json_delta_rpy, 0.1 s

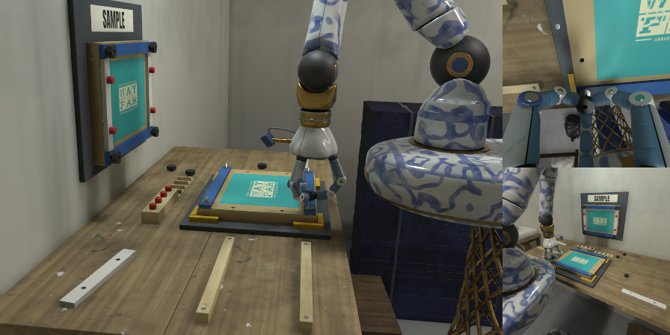R 344 120 66, 0 0 -100, -57 -82 1, 21, tips 0 -19 132, 15 9 132, -16 9 132. Base. Camera 362 1056 384, 10 -96 -27, -99 -12 3

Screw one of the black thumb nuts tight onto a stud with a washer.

{"arm": {"grip": 0.04}}
